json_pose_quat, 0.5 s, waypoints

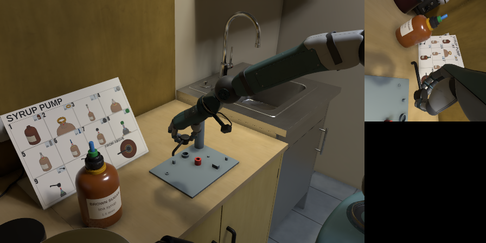R 595 139 963, 30 -30 -90, 71 71 -1, 22, tips 15 29 124, 22 67 125, 4 65 124. Camera -4 781 1500, 61 -64 -48, -72 -69 0
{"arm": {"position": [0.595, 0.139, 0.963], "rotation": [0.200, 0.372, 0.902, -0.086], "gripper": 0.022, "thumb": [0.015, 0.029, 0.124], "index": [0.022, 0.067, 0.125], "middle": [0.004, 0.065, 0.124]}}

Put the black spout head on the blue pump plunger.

{"arm": {"position": [0.619, 0.253, 1.026], "rotation": [0.206, 0.299, 0.930, -0.065], "gripper": 0.007, "thumb": [0.020, 0.070, 0.104], "index": [0.020, 0.043, 0.116], "middle": [0.005, 0.046, 0.115]}}
